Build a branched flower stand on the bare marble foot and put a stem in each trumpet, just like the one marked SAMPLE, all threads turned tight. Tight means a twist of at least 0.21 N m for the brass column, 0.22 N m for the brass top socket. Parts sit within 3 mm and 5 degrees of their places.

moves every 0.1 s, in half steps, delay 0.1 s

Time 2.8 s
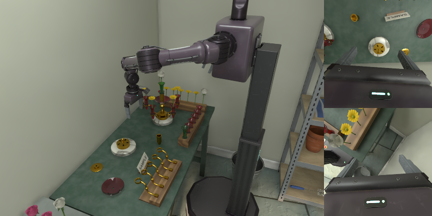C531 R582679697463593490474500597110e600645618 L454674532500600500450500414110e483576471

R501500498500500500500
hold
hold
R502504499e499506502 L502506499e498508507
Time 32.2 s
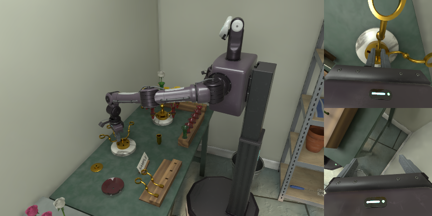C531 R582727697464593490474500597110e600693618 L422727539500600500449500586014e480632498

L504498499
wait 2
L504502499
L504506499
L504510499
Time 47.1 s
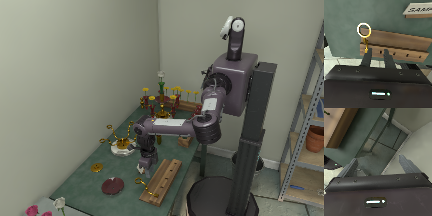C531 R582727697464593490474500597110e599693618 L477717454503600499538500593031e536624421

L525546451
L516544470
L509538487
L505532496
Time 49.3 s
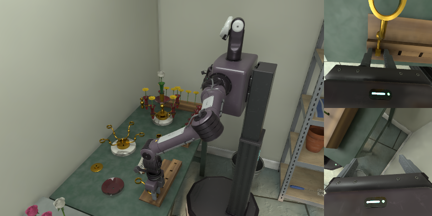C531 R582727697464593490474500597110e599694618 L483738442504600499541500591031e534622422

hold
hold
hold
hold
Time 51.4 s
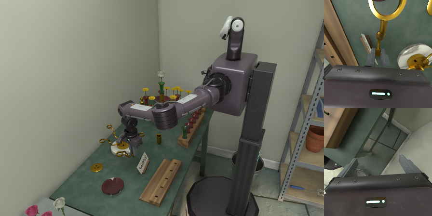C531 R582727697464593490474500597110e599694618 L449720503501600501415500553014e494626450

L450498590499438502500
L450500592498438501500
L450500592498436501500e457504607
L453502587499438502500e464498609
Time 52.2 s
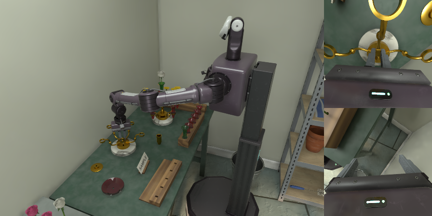C531 R582727697464593490474500597110e599693617 L430725536500600500402500479014e480630486

L500518500500498500500
hold
hold
L503498497
hold
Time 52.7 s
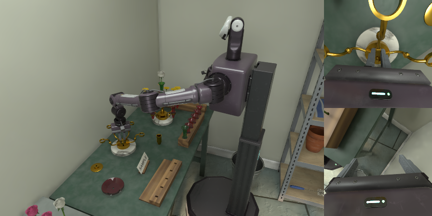C531 R582727697464593490474500597110e600693617 L430727536500600500403500478014e480632487

hold
L503498495
hold
hold
hold
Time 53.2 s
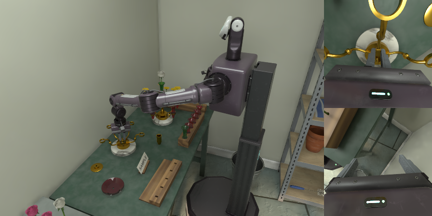C531 R582727697464593490474500597110e599693617 L430727535500600500403500478014e480632487

L504502499
L504508499
L502510499
L502510499
L504512499
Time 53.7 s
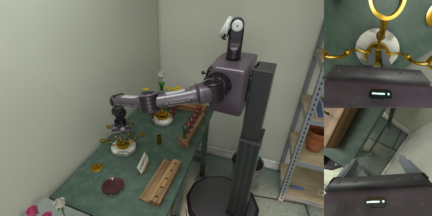C531 R582727697464593490474500597110e599693617 L430730536500600500403500478014e480633488

L504516499
L504518499
L504516499
L504508499
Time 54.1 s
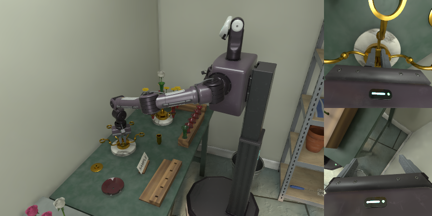C531 R582727697464593490474500597110e599693617 L430734536500600500403500478014e480635489

hold
hold
L504502499500500500510
L504502499500500500509
hold
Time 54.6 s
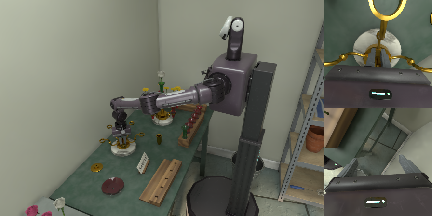C531 R582727697464593490474500597110e599693617 L430734536499600500403499478016e480635489

hold
hold
hold
L501486498
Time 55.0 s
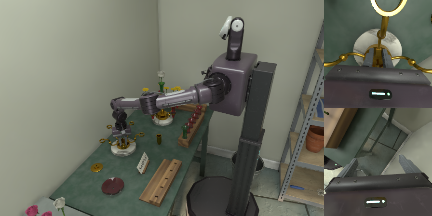C531 R582727697464593490474500597110e599693617 L430735536500600500403500478023e480636489

L501468498
L501450498
L501438498
L501432498e497456497
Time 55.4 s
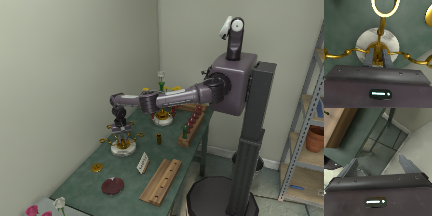C531 R582727697464593490474500597110e599693617 L430725536499600500403499478023e480631486

L502428499e494442502
L502434499e499446504
L504452499e501464510
L503472497e500476508
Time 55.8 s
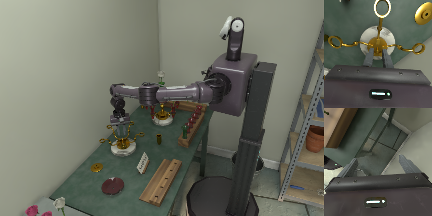C531 R582727697464593490474500597110e600694618 L430712536499600500403499478023e480621485

L501488498
hold
hold
hold
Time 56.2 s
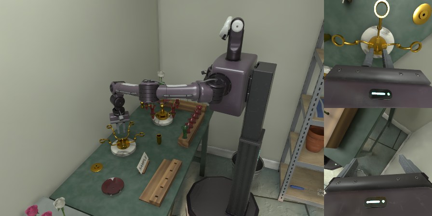C531 R582727697464593490474500597110e600694618 L430710536499600500403499478023e480618485

B499503495
B497512482
B495525464
B493535449
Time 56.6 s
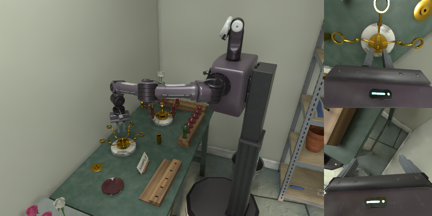C531 R590728693463593492480501598110e603694612 L429710541499600500401499483023e476618486

B491540442
B491540443
B493535450
B495525463
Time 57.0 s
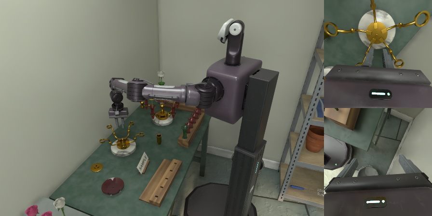C531 R610726674462593499497500600110e610694594 L426710551500600500400500500023e463618491

B497512481
hold
hold
hold
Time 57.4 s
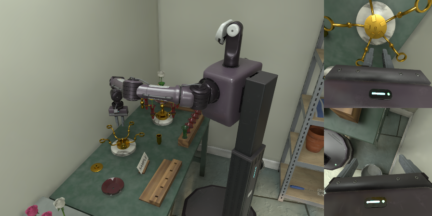C531 R614727672462593500500500600110e611694590 L426710555500600500400500504023e461618493

hold
hold
hold
hold
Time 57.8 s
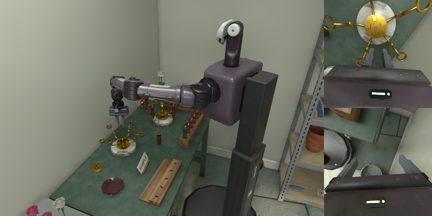C531 R614727672462593500500500600110e611694590 L426710555500600500400500504023e461618493

hold
L492498479500514500522
L477498455500528500500
L465498435500540500500
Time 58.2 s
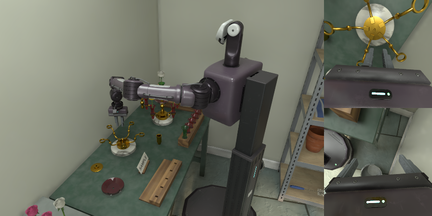C531 R614727672462593500500500600110e611694590 L424710550500600500401500514023e461618490

L456498421500552500500
L451498413500556500500
L453500412500558500500
L454498413500560500500e502490473
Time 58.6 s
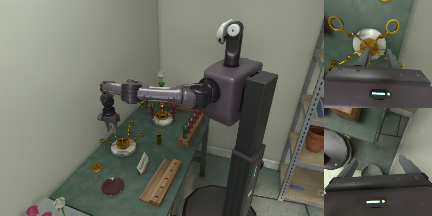C531 R614727672462593500500500600110e611694590 L413710532500600500415500553045e461616480

L451500413500558500500
L452506415500558500500
L456520417500556500500e498526485
L461544430499548503500e497542495
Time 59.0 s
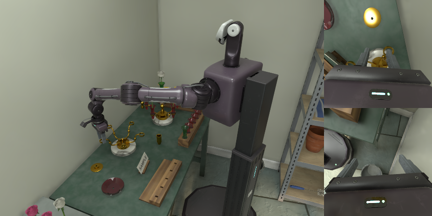C531 R614727672462593500500500600110e611694590 L402712514500600501447500585045e461617474

L470568441498538501500e497552514
L476574454500532500500
L480570463501526502500
L487556475499518503500
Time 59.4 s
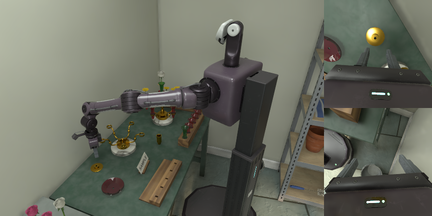C531 R614727672462593500500500600110e611693590 L396728503500600500470500595045e460628478

L495544484498510501500
L500536493500504500500
L503530498
L502516499501500502500
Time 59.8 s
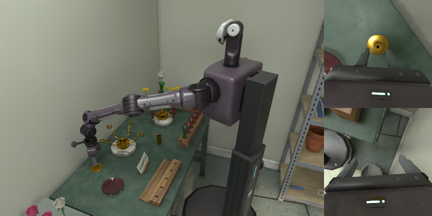C531 R614727672462593500500500600110e611694590 L395737500501600500474500597045e461634482

hold
L503498498
hold
hold
hold
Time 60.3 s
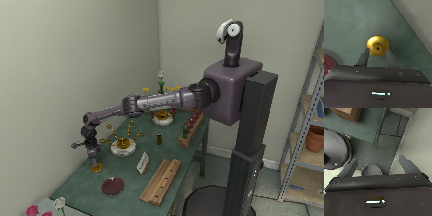C531 R614727672462593500500500600110e611694590 L394738501500600500474500597045e461635482

L504498500
L506496501
hold
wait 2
L503514498
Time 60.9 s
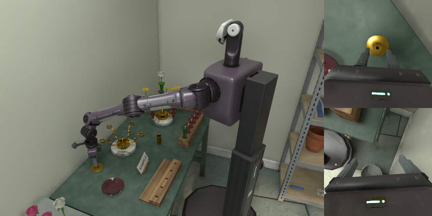C531 R614727672462593500500500600110e611694590 L395738501500600500474500597045e461634482

L503530498
L503536498
L503530498
L505516497
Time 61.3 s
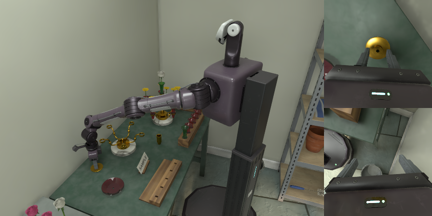C531 R614727672462593500500500600110e611694590 L395744501500600500474500597045e462640486

hold
hold
L503498498500500500475
hold
hold
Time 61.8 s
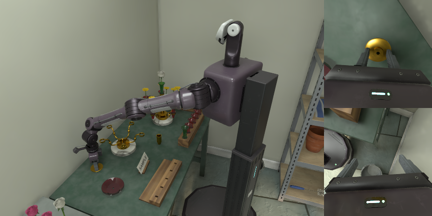C531 R614727672462593500500500600110e611694590 L395746501500600500474500597045e462641486

hold
hold
L504498500
hold
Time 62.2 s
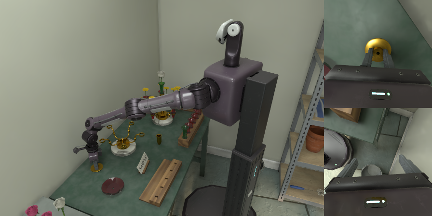C531 R614727672462593500500500600110e611694590 L395746500500600500474500597027e462641486

hold
hold
L504498500500500500504
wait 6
L506476501
L509450506500502500500
L516426514500506500500
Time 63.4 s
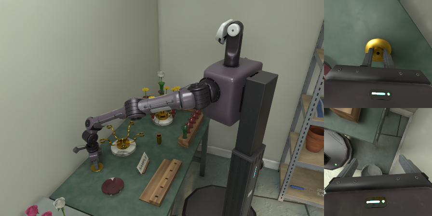C531 R614727672462593500500500600110e611694590 L395743501500600500475500597027e461636482

L524410523500510500500
L528400530500510500500
L530400533500510500500
L532404537500514500500
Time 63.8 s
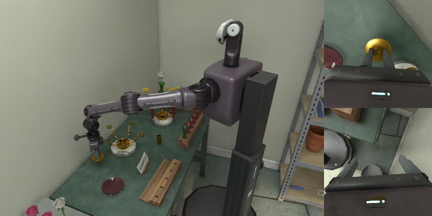C531 R614727671462593500500500600110e611694590 L399726506500600500480500598026e461625474

L538414542499516498500
L550444558499520498500
L563476576500526500500
L568498583500530500500
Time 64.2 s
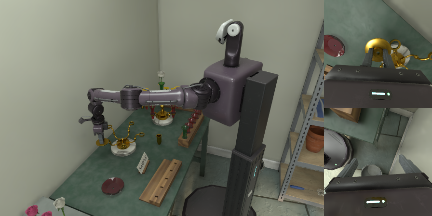C531 R614727671462593500500500600110e611694590 L409708518500600500496500600026e462617470

L568506583502530499500
L564522578502528499500
L560536571500526500500
L546542552500518500500
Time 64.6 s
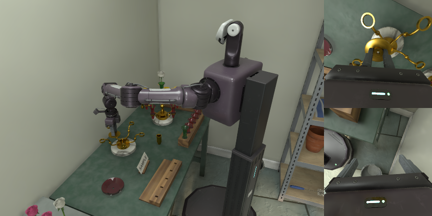C531 R614727672462593500500500600110e611694590 L423712536500600500518500598026e460618478

L527540533502512499500
L514536515
L507530503500502500500
L503518498
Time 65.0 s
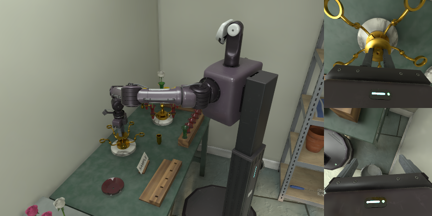C531 R614727672462593500500500600110e611694590 L429720543500600500526500597026e460621482

hold
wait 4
L501498497
hold
L501498497
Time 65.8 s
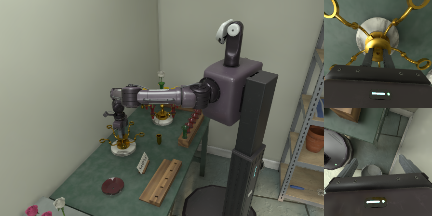C531 R614727672462593500500500600110e611694590 L429723543500600500526500597026e460622483

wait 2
L501502497
L501508497
L503512498
L503512498501498502500
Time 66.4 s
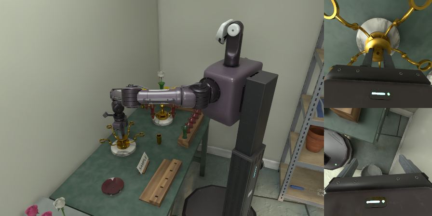C531 R614727672462593500500500600110e611694590 L428725543500600500526500597026e460623483

L502510499501490502500
L502506499500480500500
L502504499500474500500
L502504499500470500500
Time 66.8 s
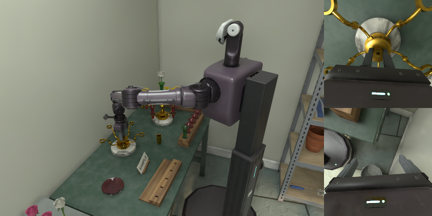C531 R614727672462593500500500600110e611694590 L429727543500600500516500599026e460625483

L501504497500468500500
L501504497500468500500e499504510
L502504499501468502500
L502504499501468502500
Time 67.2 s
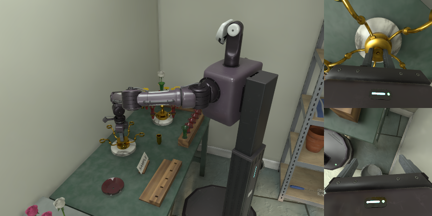C531 R614727672462593500500500600110e611694590 L429729542500600500494500600026e460626484

L501508497500472500500
L502508499500478500500
L502504499500486500500
hold
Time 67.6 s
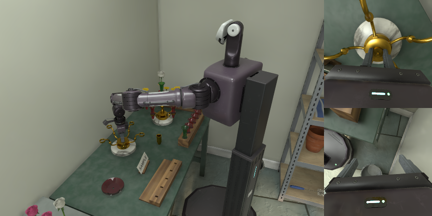C531 R614727672462593500500500600110e611694590 L429731543500600500473500596026e460628484

hold
hold
L503500498500500500516
hold
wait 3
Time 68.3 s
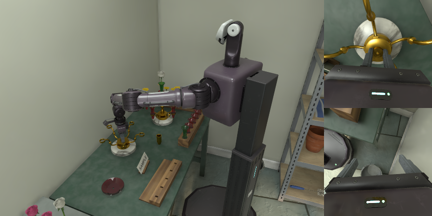C531 R614727672462593500500500600110e611694590 L429731543500600500471500596026e460628484

hold
L500488500
L499466498
L500446488503494501500
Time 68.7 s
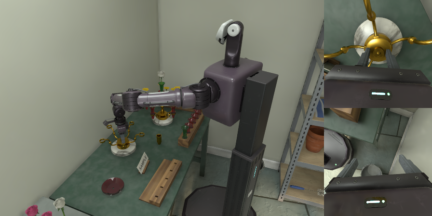C531 R614727672462593500500500600110e611694590 L429729543500600500471500596042e460627483

L501438471508484502500
L499436449513470506500
L496434432517460508500
L494442422518452510500
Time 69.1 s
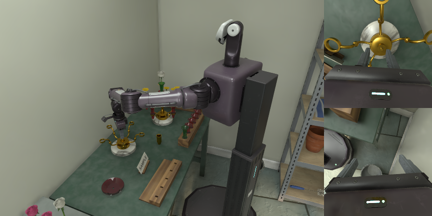C531 R614727672462593500500500600110e611694590 L428717537497600505459494591042e461623470

L492460411517446513500
L489474406518442517500
L489480403517442520500
L490480400514442522500
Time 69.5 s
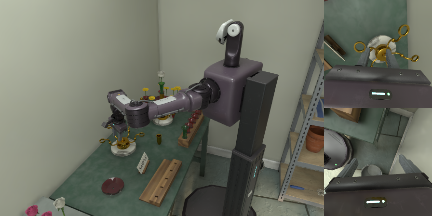C531 R614727672462593500500500600110e611694590 L426707515479596516425474561042e476624437

L490480400510442524500
L488480401508444524500e567514437
L491480405506446522500e561516450
L493484420505454520500
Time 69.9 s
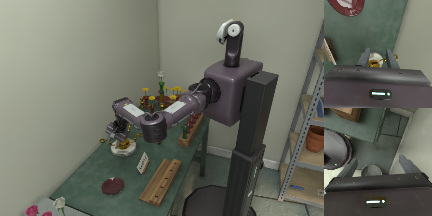C531 R614727671462593500500500600110e611694590 L423703495459591510413458526042e488626425

L496488441504466514500
L500492465503480508500
L499496484500492504500
hold
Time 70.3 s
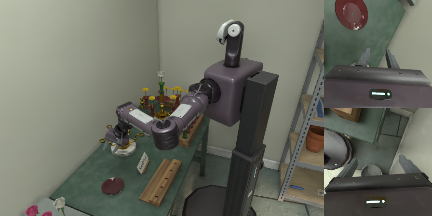C531 R614727672462593500500500600110e611694590 L422700481447585501415447500042e497628418

hold
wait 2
L503500501
hold
L503498501
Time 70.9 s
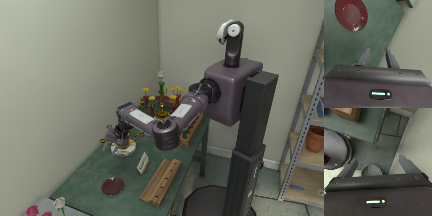C531 R614727672462593500500500600110e611694590 L422701481447585500415447500042e497628418

hold
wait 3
R500496504503496498500
R497492511507490496500
R494486520509486492500
